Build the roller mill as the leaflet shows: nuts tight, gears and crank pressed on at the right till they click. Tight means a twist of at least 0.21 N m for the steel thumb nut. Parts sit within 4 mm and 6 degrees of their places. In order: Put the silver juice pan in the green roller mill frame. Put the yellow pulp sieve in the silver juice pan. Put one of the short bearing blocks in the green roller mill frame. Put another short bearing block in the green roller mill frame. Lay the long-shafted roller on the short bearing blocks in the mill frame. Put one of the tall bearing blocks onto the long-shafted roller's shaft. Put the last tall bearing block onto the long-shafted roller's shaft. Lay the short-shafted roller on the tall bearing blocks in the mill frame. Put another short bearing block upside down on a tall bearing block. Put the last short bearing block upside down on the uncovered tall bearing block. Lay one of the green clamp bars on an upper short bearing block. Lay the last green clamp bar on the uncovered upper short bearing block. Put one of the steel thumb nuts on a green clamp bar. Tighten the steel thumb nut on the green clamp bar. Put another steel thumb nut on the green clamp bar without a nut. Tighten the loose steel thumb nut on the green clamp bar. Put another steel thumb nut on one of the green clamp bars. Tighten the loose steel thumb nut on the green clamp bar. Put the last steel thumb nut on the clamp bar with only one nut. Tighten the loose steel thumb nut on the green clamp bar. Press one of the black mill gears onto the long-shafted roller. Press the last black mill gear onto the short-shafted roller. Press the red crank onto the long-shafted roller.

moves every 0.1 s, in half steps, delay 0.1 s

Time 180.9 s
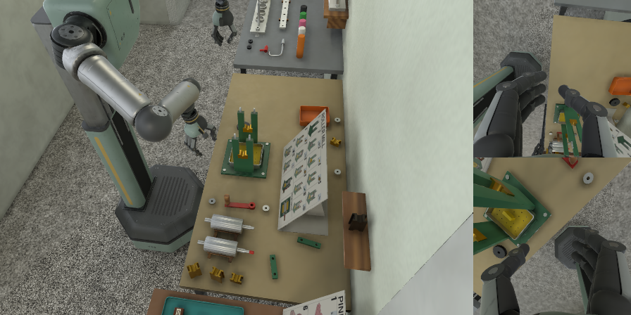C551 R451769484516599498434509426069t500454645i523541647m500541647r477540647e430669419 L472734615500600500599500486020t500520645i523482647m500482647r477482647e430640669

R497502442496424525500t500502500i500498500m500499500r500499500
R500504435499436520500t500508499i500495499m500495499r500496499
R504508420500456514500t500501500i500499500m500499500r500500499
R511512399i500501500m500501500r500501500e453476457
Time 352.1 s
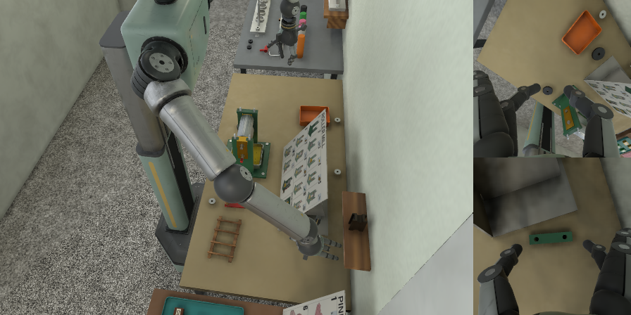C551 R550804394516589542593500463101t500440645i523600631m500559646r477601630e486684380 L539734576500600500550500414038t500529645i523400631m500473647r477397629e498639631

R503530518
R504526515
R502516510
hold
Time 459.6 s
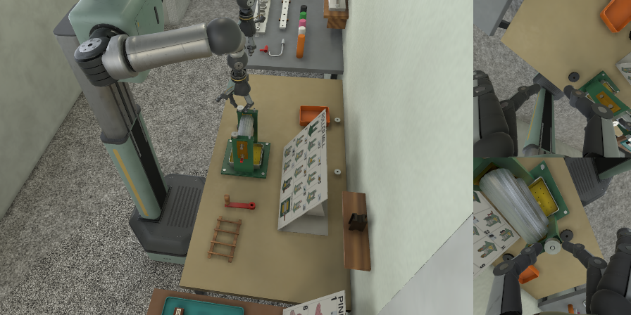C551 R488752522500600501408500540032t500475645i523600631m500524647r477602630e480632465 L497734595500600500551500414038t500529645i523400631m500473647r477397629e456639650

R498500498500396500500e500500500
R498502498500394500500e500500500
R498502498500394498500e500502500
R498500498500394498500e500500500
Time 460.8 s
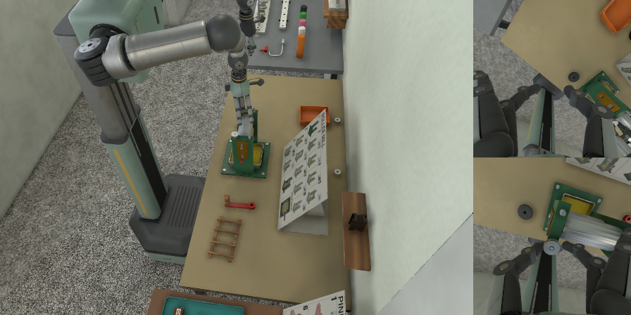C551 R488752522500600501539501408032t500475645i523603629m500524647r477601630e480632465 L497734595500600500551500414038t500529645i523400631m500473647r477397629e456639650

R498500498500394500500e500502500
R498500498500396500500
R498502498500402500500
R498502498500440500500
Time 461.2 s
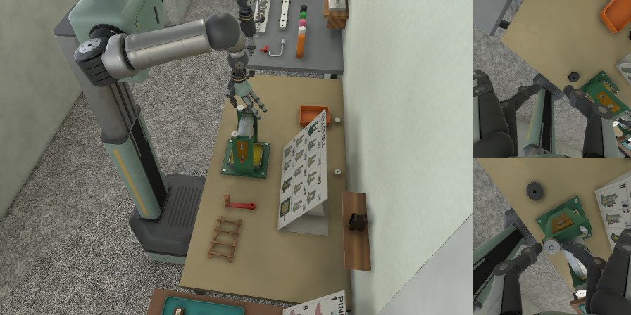C551 R488752522500600501592501461032t500475645i523603629m500524647r477602629e479630467 L497734595500600500551500414038t500529645i523400631m500473647r477397629e456639650

R498500498500480500500
hold
hold
Rt500502500m500498500
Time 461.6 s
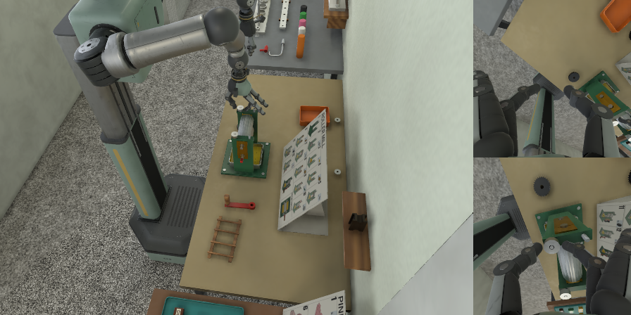C551 R488752522499600500595501470032t500475645i523603629m500524647r477602629e479629468 L497734595500600500551500414038t500529645i523400631m500473647r477397629e456639650

Rt500506500m500494500
R498502498500502498500
R498502498500510498500t500506500m500494500
R498502498500544500500t500502499m500498499
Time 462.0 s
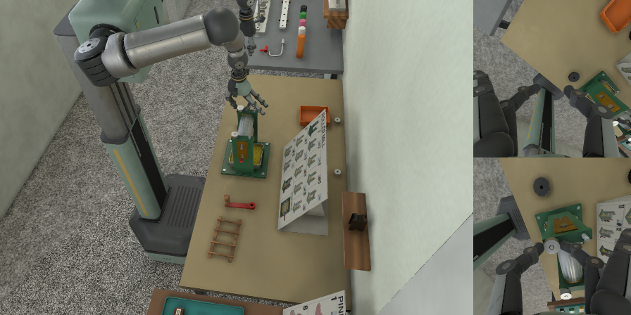C551 R488752522500600500594500467023t500479645i523603629m500520647r477602629e479629468 L497734595500600500551500414038t500529645i523400631m500473647r477397629e456639650

R500502498502580500500t500511496i500498502m500483493r500497502
R500502498502600500500t500521490i500495504m500469484r500494505
R498502498500604500500t500528486i500492506m500461477r500494505
R498500500500604500500i500493505r500494505
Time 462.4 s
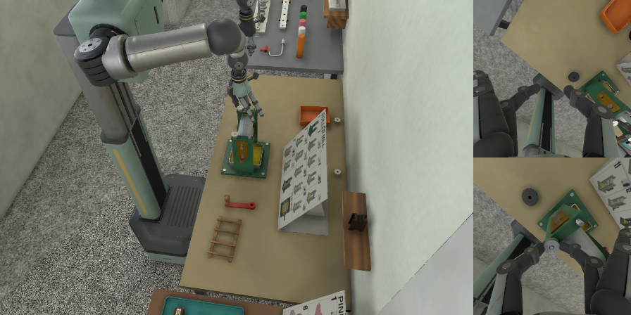C551 R488752522500600501552501415020t500480645i523598633m500517646r477598633e481636463 L497734595500600500551500414038t500529645i523400631m500473647r477397629e456639650

R498500500500606500500i500494505m500462478r500494505
R498500498502604500500i500493504r500493505
R498500498502604500500i500493504r500493504
R498500498500604500500i500493504r500493504
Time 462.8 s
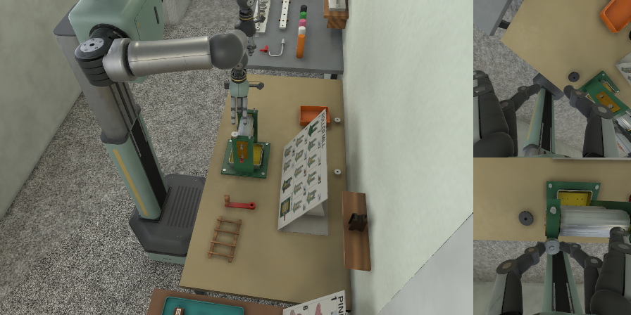C551 R488752522500600501476501403019t500481644i523589639m500517646r477590639e481643458 L497734595500600500551500414038t500529645i523400631m500473647r477397629e456639650

R498498500500604500500i500493504r500493504
R498498500500606500500i500493504r500493504
R498500500502604500500i500493504r500493504
R498500498502602500500e498524488
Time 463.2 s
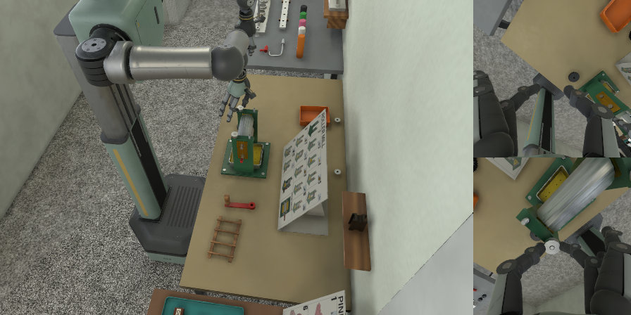C551 R488752522500600501414500449019t500481644i523581643m500518646r477582643e481651455 L497734595500600500551500414038t500529645i523400631m500473647r477397629e456639650

R498498498500604500500e500502500
R498498500500606500500e500498502
R498498498500604500500e500492500
R498498498500606500500e500498502
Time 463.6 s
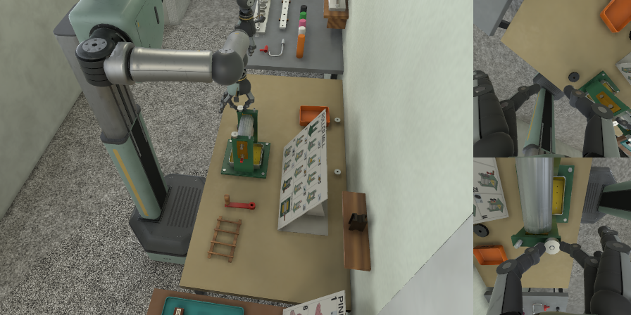C551 R488752522500600501403500525019t500481644i523579645m500518646r477579645e481651455 L497734595500600500551500414038t500529645i523400631m500473647r477397629e456638650

R498498498500606500500e500498500
R496498499502604500500e502498502
R496500499500598500500e500496500
R496498499500560500500
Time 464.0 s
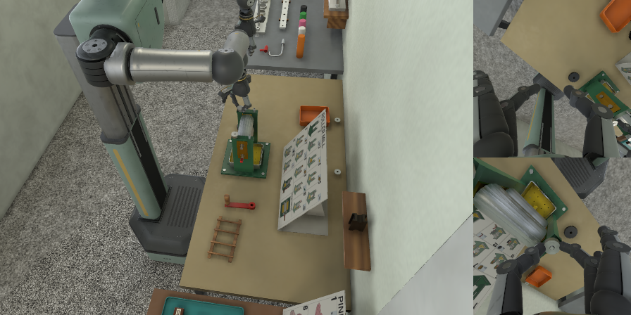C551 R488752522500600501448499586019t500481644i523579645m500518646r477579645e481651455 L497734595500600500551500414038t500529645i523400631m500473647r477397629e456639650

R496498501500520500500
hold
hold
R496498499500516498500
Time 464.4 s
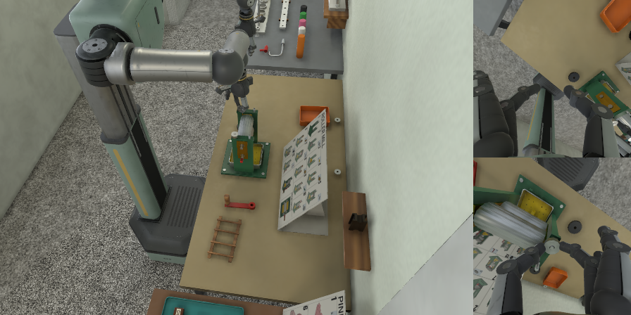C551 R488752522500600501456499590019t500481644i523579645m500518646r477579645e481652455 L497734595500600500551500414038t500529645i523400631m500473647r477397629e456639650

R496498499500528498500
R498498498500520500500
hold
hold
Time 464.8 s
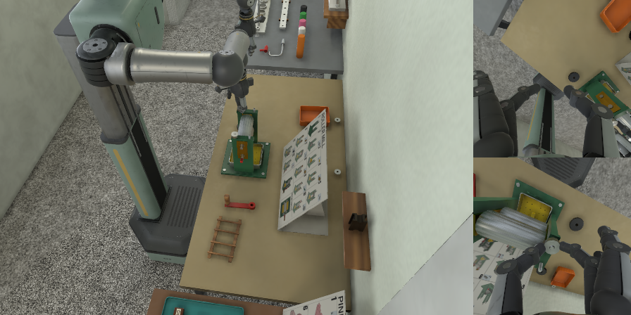C551 R488752522500600501467500594020t500481644i523579645m500518646r477579645e481653455 L497734595500600500551500414038t500529645i523400631m500473647r477397629e456639650

hold
Rt500521491i500499500m500469485r500499500
Rt500507498m500489497r500499500
Rt500499500i500501500m500500501r500501500
Ri500501500m500500499r500501500
Rt500500499m500500499
Rt500500499m500500499
Rt500498499m500502499
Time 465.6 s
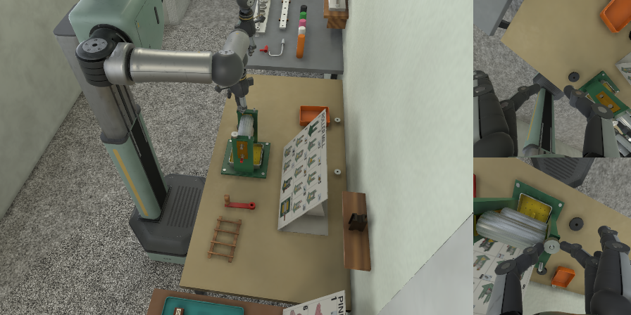C551 R488752522500600500468500595025t500478644i523579645m500520646r477580645e481653455 L497734595500600500551500414038t500529645i523400631m500473647r477397629e456639650

Rt500495500i500507496m500505500r500507496
Rt500494500i500513492m500506500r500513493
Rt500496501i500517489m500504501r500514492
Ri500513491r500512492
Ri500511492
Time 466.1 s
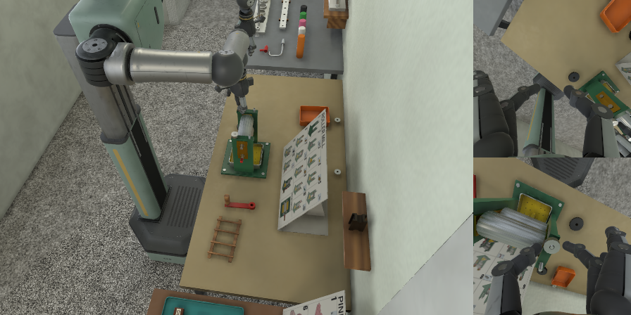C551 R488751522500600500468500595035t500473645i523593637m500526647r477593637e481653455 L497734595500600500551500414038t500529645i523400631m500473647r477397629e456639650

Ri500507494r500504496
Ri500505496r500504496
hold
R498498498r500504497e500490502 L496500499500504500500
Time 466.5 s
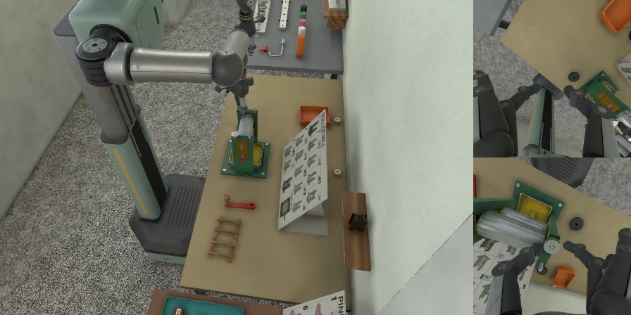C551 R488751522500600500468500595036t500472645i523602630m500526647r477596635e481653455 L497734595500600500551500414038t500529645i523400631m500473647r477397629e456639650

R498476498e503462504 L488500502501522506500
R495454491e503444491 L481498507503540510500
R489450455r500504496e497452454 L475498510502552514500
R483458418r500504496e491458416 L475498508500558516500
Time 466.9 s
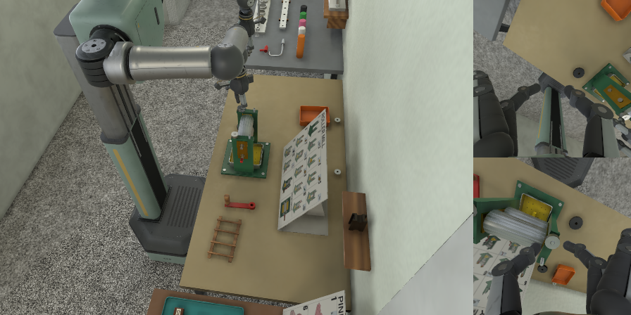C551 R488745520501600500468500595036t500472645i523602629m500526647r477599632e481643451 L494734597495600502531503405038t500529645i523400631m500473647r477397629e457638649

R479472392 L477500506500554514500
R478482382r500502498 L479500505500546512500
R476490382 L483502507500536510500
R475492380 L485502506499528508500
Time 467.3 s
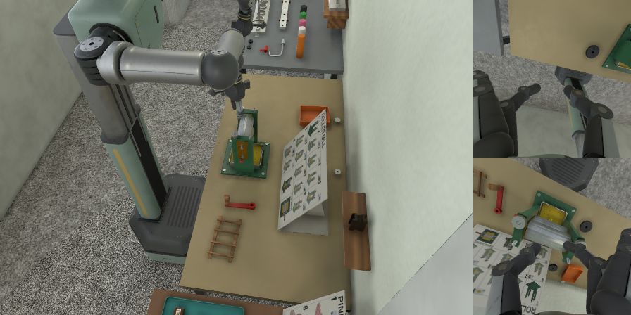C551 R484739497501600501468499595036t500472645i523602629m500526647r477598633e475639427 L490734598486599505493504400038t500529645i523400631m500473647r477397629e459637648

R476494382r500503498 L490502504499516506500
R476494380e436486397
R478494382r500504496e426484400
R477494380r500504497e416490404
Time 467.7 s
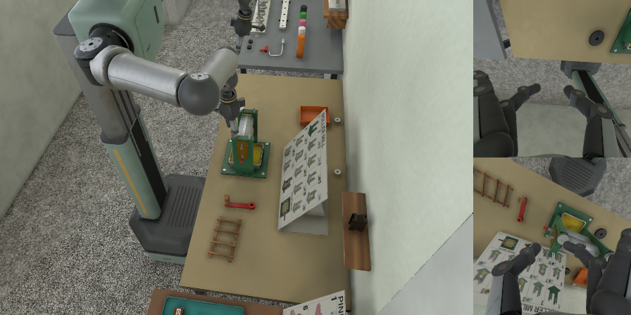C551 R479737471501600501468500595036t500472645i523602629m500526647r477599632e461636403 L488734599482598506483503402038t500529645i523400631m500473647r477397629e460638647

R476494382
R476494382 L496502499
R478496382
R479494390
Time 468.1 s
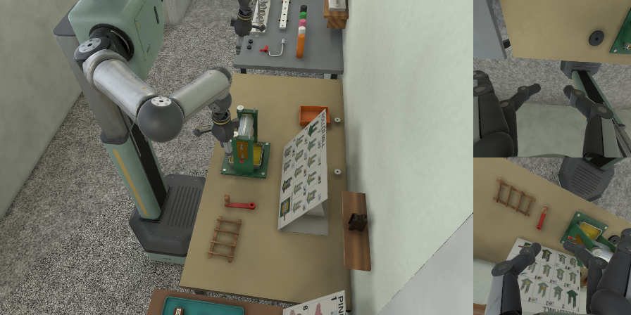C551 R474736445501600501468499595036t500472645i523602629m500526647r477602629e439637384 L488734599482598506483503401038t500529645i523400631m500473647r477397629e460637647

R481496402498502502500e414502457
R483496418e431500470
R486496437498500500500
R490498451
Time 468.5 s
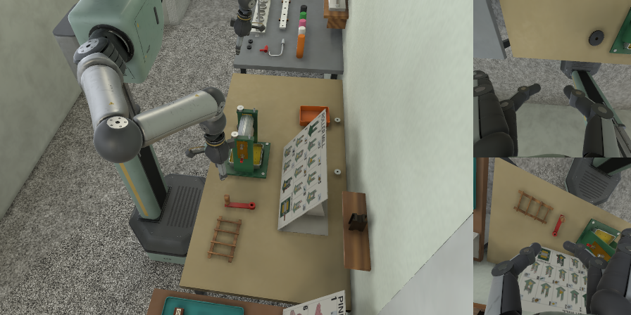C551 R471734425500600501468499595036t500472645i523602629m500526647r477602629e422638376 L488734599482598506483503401038t500529645i523400631m500473647r477397629e460637647

R492500459
R493500467
R494500475
R495500481
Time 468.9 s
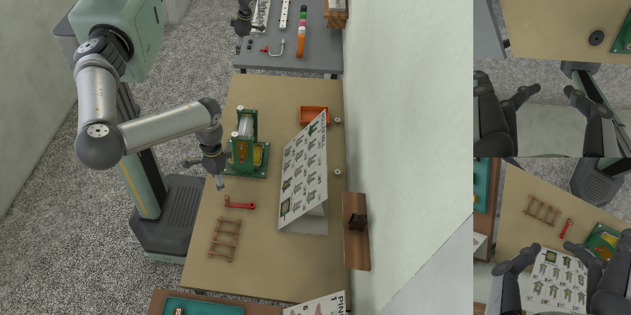C551 R469734416500600500468500595036t500472645i523602629m500526647r477602629e415639374 L488734599482598506483503401038t500529645i523400631m500473647r477397629e460637647

R496500484
R496502486
hold
hold
